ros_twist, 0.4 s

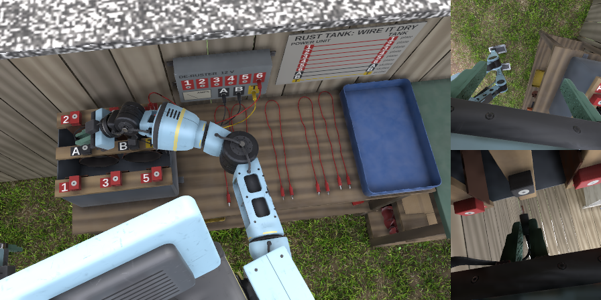R 655 59 1041, 29 79 -54, -93 35 1, 11. L 356 317 1101, 0 -1 -100, 93 -36 0, 110. Base. Camera 123 -150 2075, 28 -15 -95, -45 -89 1

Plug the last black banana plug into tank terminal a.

right_twist: {linear: {x: -0.005, y: -0.001, z: -0.008}, angular: {x: 0.00, y: 0.00, z: 0.00}}
right_gripper: {position: 0.000}
left_twist: {linear: {x: 0.000, y: 0.000, z: 0.000}, angular: {x: 0.00, y: 0.00, z: 0.00}}
left_gripper: {position: 0.110}
cmd_vel: {linear: {x: 0.000, y: 0.000}, angular: {z: 0.000}}
